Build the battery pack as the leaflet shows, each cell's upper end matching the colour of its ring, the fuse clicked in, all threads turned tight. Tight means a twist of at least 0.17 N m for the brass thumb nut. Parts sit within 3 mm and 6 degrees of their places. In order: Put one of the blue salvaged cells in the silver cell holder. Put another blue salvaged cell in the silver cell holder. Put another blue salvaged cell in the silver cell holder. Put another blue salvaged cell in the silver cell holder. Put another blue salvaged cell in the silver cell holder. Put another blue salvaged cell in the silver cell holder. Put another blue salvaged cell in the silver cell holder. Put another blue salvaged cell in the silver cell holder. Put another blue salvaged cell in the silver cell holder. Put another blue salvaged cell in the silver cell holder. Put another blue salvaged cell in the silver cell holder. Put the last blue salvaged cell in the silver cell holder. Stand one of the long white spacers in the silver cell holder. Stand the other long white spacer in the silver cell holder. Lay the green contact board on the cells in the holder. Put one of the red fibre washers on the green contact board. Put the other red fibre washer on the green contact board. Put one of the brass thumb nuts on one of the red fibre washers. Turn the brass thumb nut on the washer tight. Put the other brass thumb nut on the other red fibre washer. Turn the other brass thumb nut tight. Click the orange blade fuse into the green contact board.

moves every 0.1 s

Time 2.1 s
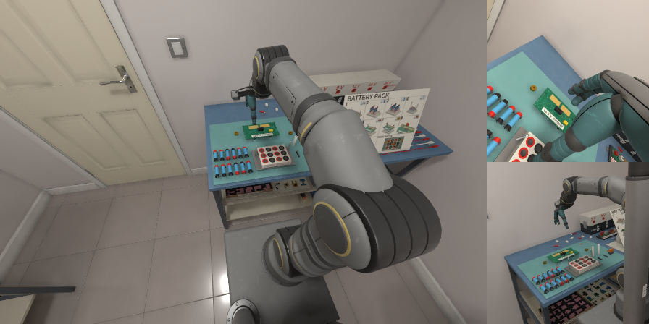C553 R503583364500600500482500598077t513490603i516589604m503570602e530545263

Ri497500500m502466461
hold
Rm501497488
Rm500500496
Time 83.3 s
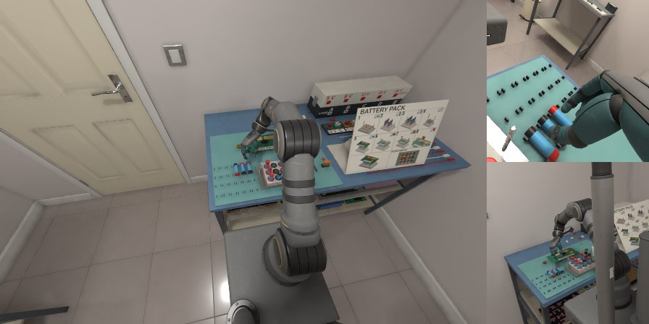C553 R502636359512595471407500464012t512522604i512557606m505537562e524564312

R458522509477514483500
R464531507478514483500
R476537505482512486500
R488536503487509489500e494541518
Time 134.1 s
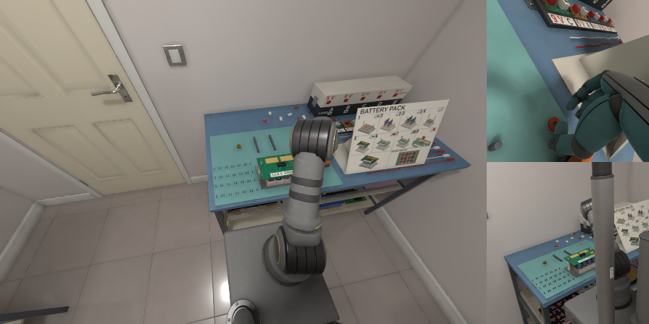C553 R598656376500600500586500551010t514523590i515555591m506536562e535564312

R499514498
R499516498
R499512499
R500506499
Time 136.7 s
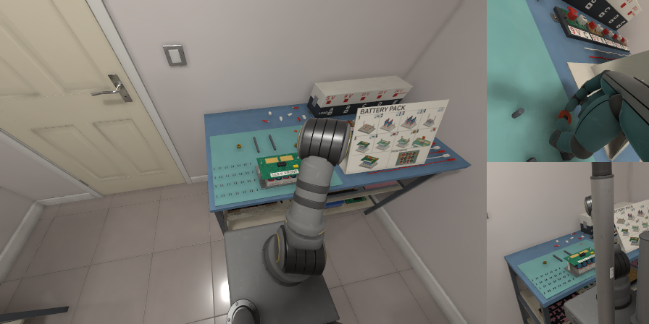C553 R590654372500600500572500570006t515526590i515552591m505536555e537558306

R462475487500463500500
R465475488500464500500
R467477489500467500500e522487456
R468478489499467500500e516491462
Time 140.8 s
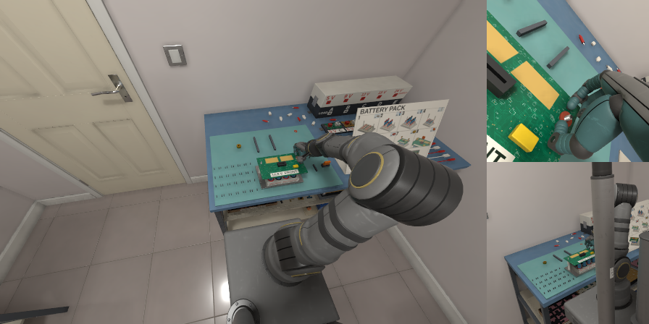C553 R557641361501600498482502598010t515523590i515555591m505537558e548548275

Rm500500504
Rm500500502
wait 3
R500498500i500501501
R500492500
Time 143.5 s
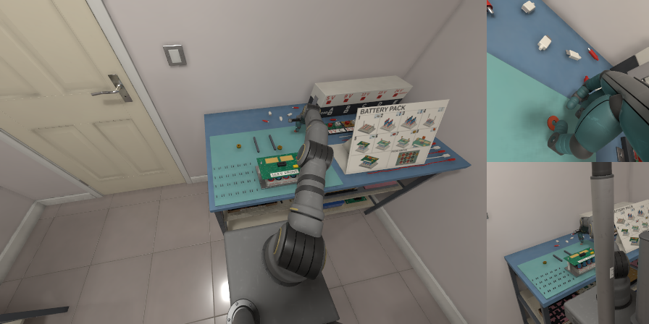C553 R573657427500600500517500599010t515523590i514557592m505537563e551596326

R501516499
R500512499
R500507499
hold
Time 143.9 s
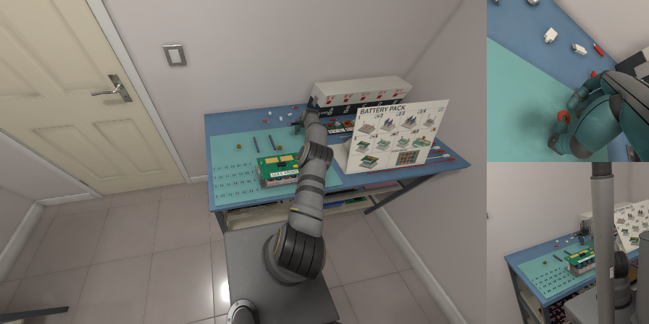C553 R573661427500600501517499599010t515523590i515557592m505537563e551597326

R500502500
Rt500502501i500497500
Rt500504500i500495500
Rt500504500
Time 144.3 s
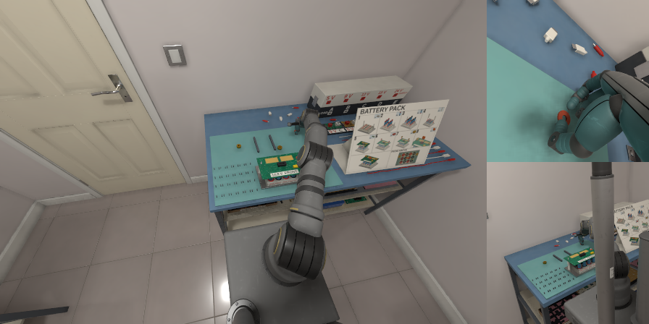C553 R573661427500600501517499599008t515525590i514555591m505537563e551598327

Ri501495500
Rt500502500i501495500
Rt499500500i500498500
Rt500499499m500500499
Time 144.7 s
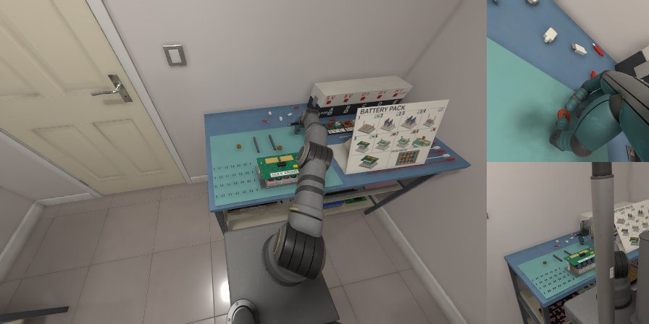C553 R573661427500600501517499599005t515527591i515552592m505537563e551598327

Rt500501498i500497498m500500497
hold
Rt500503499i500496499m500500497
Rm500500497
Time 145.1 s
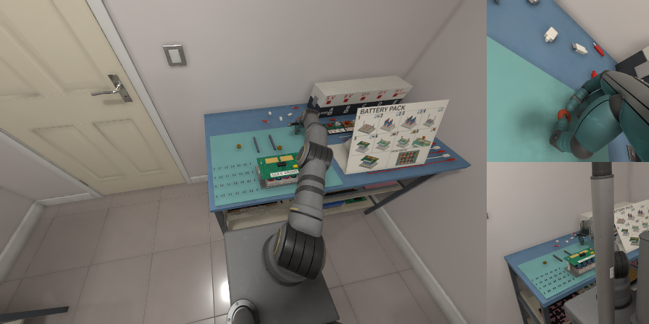C553 R573661427500600501517499599005t515526590i515551591m505537559e551598327

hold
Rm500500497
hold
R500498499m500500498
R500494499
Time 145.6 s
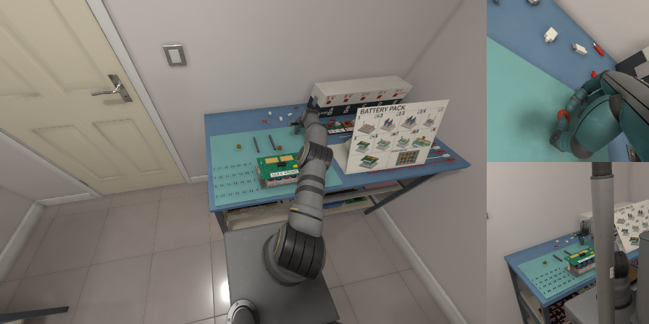C553 R573661427500600500517499599005t515526590i515551591m505537556e551598326

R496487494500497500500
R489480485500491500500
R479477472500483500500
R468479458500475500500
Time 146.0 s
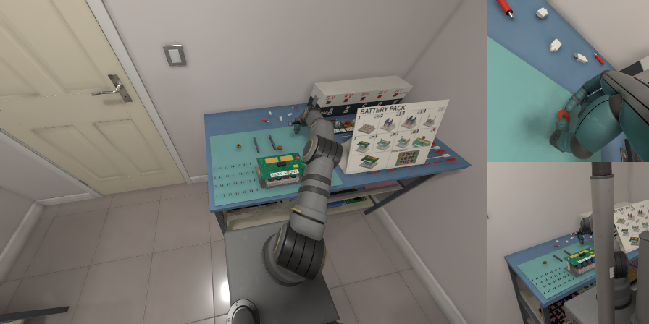C553 R569655422500600501506499600005t515526590i515551592m505537555e553586322

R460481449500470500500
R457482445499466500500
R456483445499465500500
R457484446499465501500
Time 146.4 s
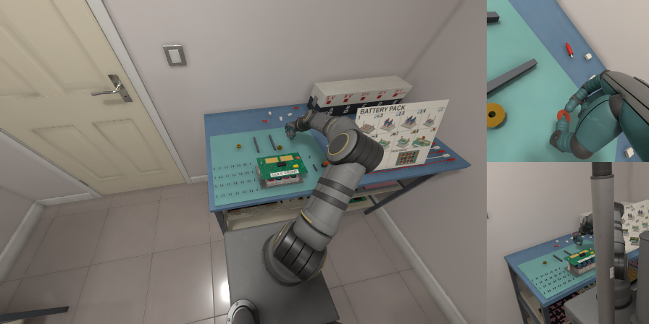C553 R554649402501600501466500594005t515526590i515551592m505537555e561570307

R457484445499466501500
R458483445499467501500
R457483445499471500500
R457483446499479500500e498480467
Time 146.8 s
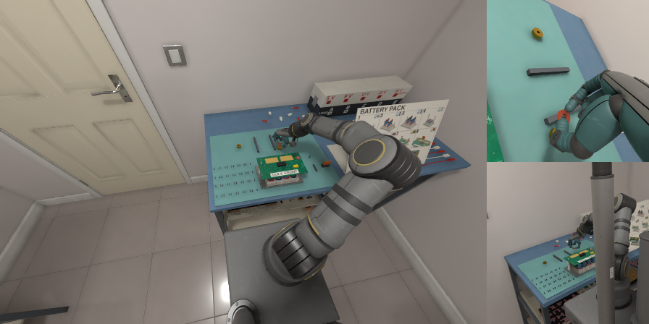C553 R540644384501600501434500575005t515526590i515551592m505537555e564562294

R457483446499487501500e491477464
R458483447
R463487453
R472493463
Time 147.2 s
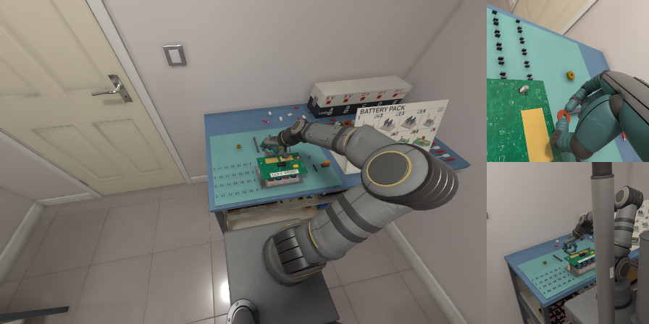C553 R524637364501600501423500564005t515526590i515551592m505537555e558553280

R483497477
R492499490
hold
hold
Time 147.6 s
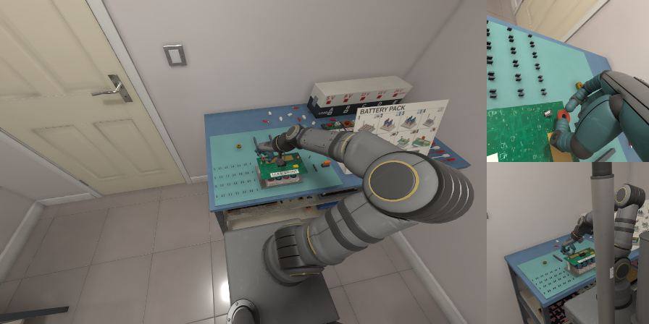C553 R518636356500600500423500564005t515526590i515551592m505537555e556550276

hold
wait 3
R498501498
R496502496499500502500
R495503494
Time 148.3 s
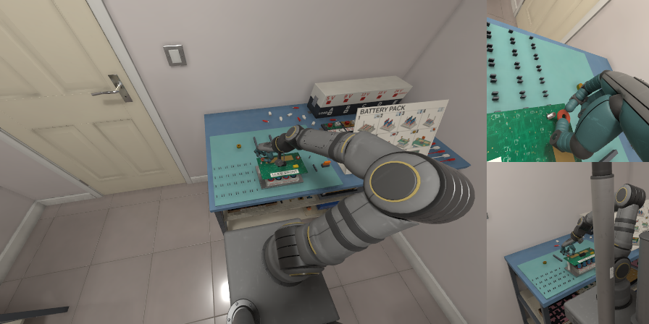C553 R517637355499600500423499564005t515526590i515551592m505537555e556551276

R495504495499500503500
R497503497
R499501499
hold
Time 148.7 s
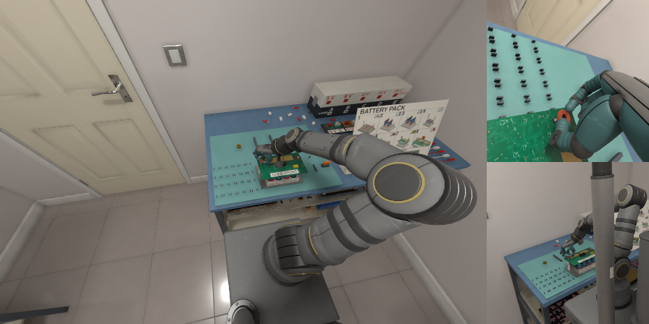C553 R516638354497600499423498564005t515526590i515551592m505537555e557551275

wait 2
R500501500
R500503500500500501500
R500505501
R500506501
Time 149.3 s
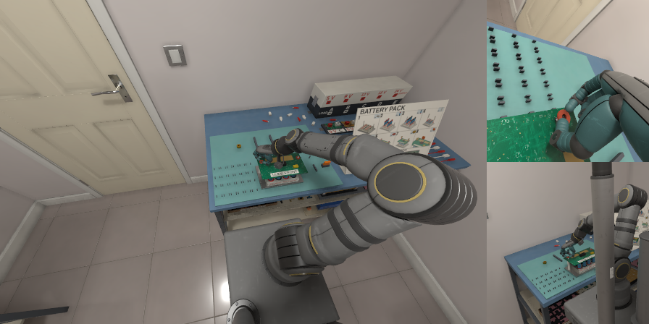C553 R516639354496600499423497564005t515526590i515551592m505537555e558552276

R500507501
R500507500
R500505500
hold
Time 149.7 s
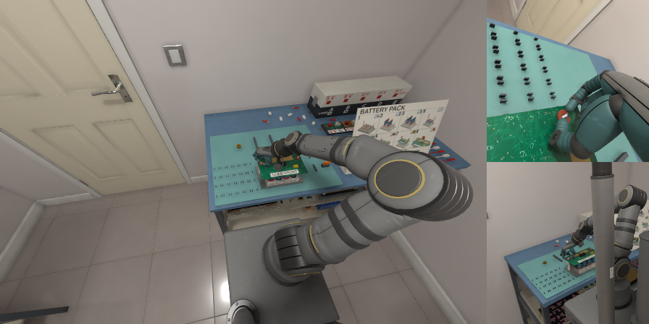C553 R516641354496600499423497564005t515526590i515551592m505537555e559553277

hold
R501500501499500500500m500501499
R501500501499500501500t500501500i500499500m500500499
Rt500499500i500501500m500499500
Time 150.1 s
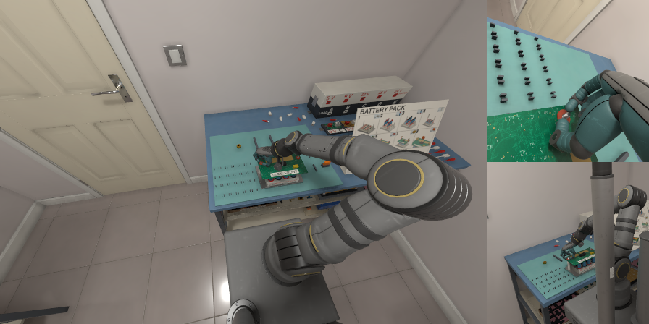C553 R516641354495600498423497564005t515526590i515551592m505537554e559553277

R500499500500500500500t500498500i500502500m500499501
R500493500t500497500i500503500
R500485500i500504500m500500503
R500480501m500500505
